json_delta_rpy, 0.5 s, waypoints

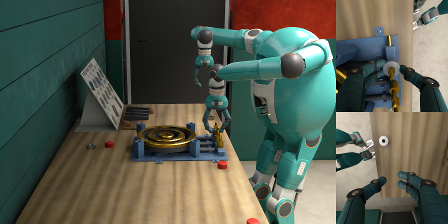R 326 -218 153, 1 0 -100, 94 -34 1, 24, tips 0 -21 146, 12 20 146, -12 19 147. L 461 180 58, 0 0 -100, -88 48 0, 26, tips 0 23 145, 12 -21 146, -12 -20 146. Base. Camera 1263 1697 628, -35 -89 -28, -93 36 0

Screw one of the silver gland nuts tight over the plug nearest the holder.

{"right": {"position": {"x": 0.0, "y": -0.2, "z": 0.0}, "thumb": {"thumb_x": 0.0, "thumb_y": 0.4, "thumb_z": -0.1}, "index": {"index_x": 0.0, "index_y": -0.1, "index_z": 0.1}, "middle": {"middle_x": 0.0, "middle_y": 0.4, "middle_z": 0.1}}, "left": {"position": {"x": -1.2, "y": 0.1, "z": 0.2}, "rotation": {"roll": 0.0, "pitch": 0.0, "yaw": -16.7}, "grip": 0.28, "thumb": {"thumb_x": 0.0, "thumb_y": 4.4, "thumb_z": 0.4}, "index": {"index_x": 0.0, "index_y": -4.1, "index_z": 0.2}, "middle": {"middle_x": 0.0, "middle_y": -4.1, "middle_z": 0.2}}, "base": {"forward": -0.1, "left": 0.0, "turn_left": 0.0}}
